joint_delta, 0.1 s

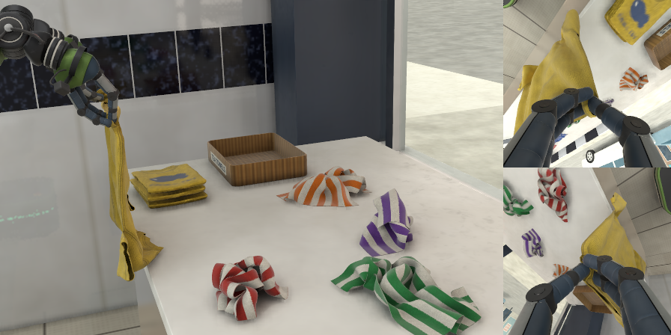R joints -12 -24 143 -27 -60 -136, 432 -188 365, 45 10 -89, -82 45 -37, 0, tips 0 -5 146, 12 3 147, -12 6 147. L joints -40 -15 136 -51 -82 -105, 431 73 364, 48 -13 -87, 72 62 31, 0, tips 0 6 145, 12 -1 147, -12 -6 147. Torso joints 841. Base. Camera 346 -1485 644, 27 91 -30, 95 -30 -5

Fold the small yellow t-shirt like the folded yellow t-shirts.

R503494486502511504500t500527483i500479488m500480489 L504493487508511508500t500474485i500518490m500521489 B500500500
